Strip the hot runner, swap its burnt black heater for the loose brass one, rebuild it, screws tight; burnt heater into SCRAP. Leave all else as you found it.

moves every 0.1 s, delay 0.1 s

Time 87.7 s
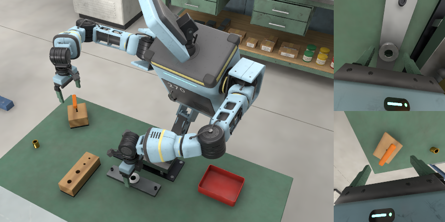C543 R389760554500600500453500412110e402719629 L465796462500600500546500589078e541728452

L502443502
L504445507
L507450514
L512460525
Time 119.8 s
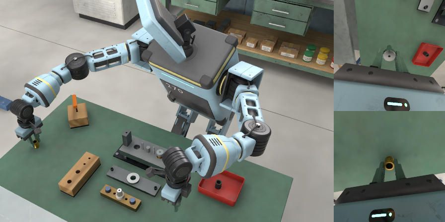C543 R349799512499600500451500413025e400731569 L508750402500600500549500587031e572712440

R504470500
R512464499
R525468498
R540476497
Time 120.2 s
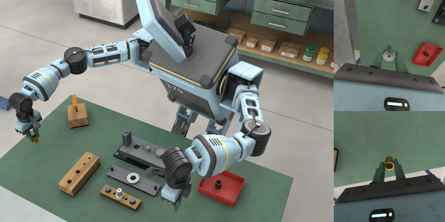C543 R352787512499600500451500413025e398724573 L508750402500600500549500587031e572712440

R552482496
R558484494500499499500e497486515
R560485494e499485510
R561485494
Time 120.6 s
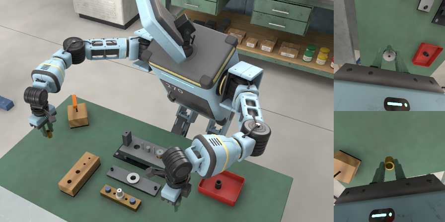C543 R373778509499600500451499413025e396717582 L508750402500600500549500587031e572712440

R561484493
R561486494
R561485494e505487488
R562485493501499500500e507484484
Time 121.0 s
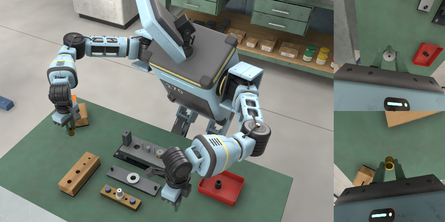C543 R399771506499600499451499413025e397713583 L508750402500600500549500587031e572712440

R562485493e508486481
R561485494e510488477
R560484494500499499500e512486476
R560484493e515484473
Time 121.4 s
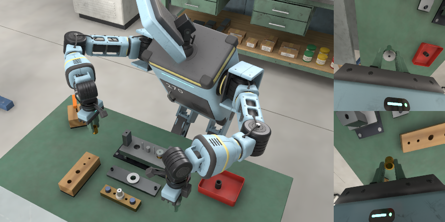C543 R427765503499600500452500412025e401706575 L508750402500600500549500587031e572712440

R560485493e518485470
R559486494e521485469
R553489495
R543493496
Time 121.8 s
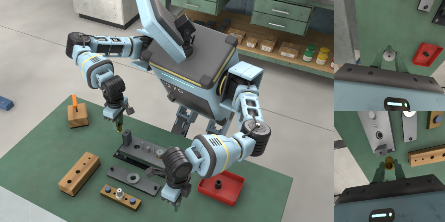C543 R453758499500600500453500412025e408699561 L508750402500600500549500587031e572712440

R530505497500499500500
R516519498
R507527499e501511492
R502527500e498511496
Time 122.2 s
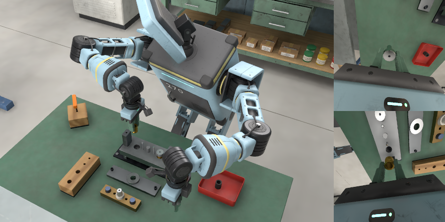C543 R467760497500600500454500411025e414699552 L508750402500600500549500587031e572712440

R500519500e498508498
R500508500
hold
hold
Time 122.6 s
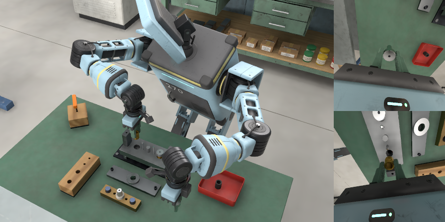C543 R468769497500600500454500411025e414702551 L508750402500600500549500587031e572712440

hold
hold
R500511500500500500490
R499522500
R499528500
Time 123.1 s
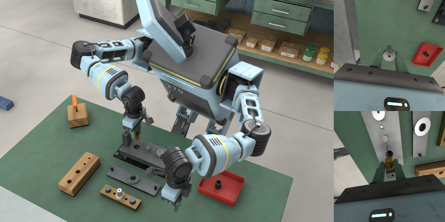C543 R468772497500600500454500411025e414703550 L508750402500600500549500587031e572712440

R500528500e499512496
R500524500
R501517500
R501512500
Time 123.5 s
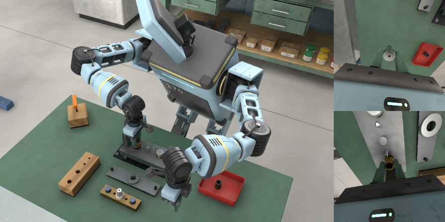C543 R468784497500600500454500411025e413709548 L508750402500600500549500587031e572712440

R500511500
R500511500
R500509500
R500505500
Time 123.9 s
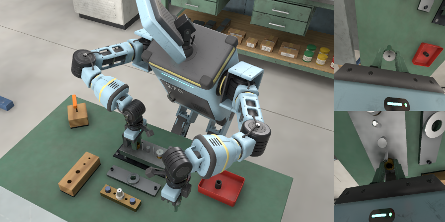C543 R468788497500600500454500411025e413712547 L508750402500600500549500587031e572712440

hold
hold
R500500500500500500500
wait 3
R500500500500500500521
R500501500
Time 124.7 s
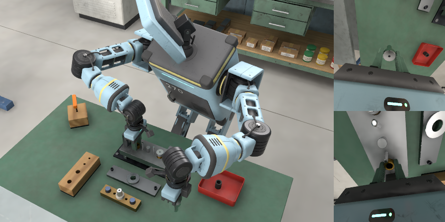C543 R468789497500600500454500411025e413713547 L508750402500600500549500587031e572712440

R500502500
hold
hold
L497499508
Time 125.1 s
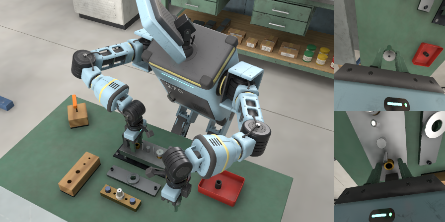C543 R468789497500600500454500411046e413713547 L508750402500600500549500587031e572712440

R501501501 L492499519
R501492501 L486499531
R501480501 L482498542
R499464500 L479498549
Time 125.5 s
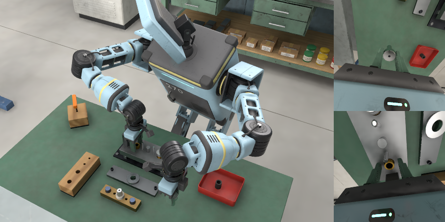C543 R468788497500600500454500411046e413712547 L504750409500600500549500587031e573712440

R499452500e502474508 L477498552501499500500
R497450500e502472510 L477499553
R494455500 L477499553
R484468501 L477498553
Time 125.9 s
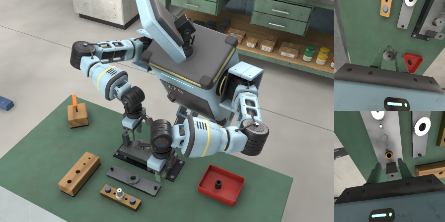C543 R467769497500600500454499411046e414702551 L495750432500600500548500588031e570711441

R471482502 L477499553500499500500e476493505
R457492502 L476498553e473491507
R447498502 L476498553e470491509
R441502503 L477499553
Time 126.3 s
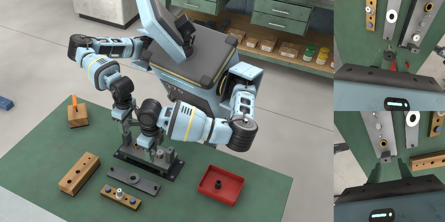C543 R455759498500600500454499411046e409700560 L485749456500600500547500588031e559708443

R440503503500500499500e484509528 L478499553
R439502503e487508525 L477498553
R440501502e490508520 L477499552501499500500
R443502503e492508517 L480501545
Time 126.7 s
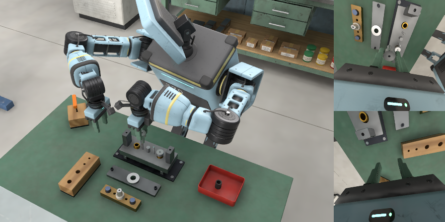C543 R428759500501600500454500411046e402704572 L475749480500600499547500588031e545705449

R447502502e494507514 L485504536
R458502501e497503507 L490513523
R472501501e498503504 L495523512
R485500500 L498526505
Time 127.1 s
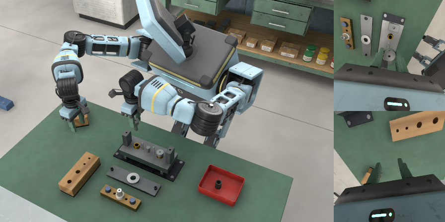C543 R405761502501600500454500411046e399707578 L468752496500600500546500589031e533704456

L500523502
L500513500
L500504500
L500500500
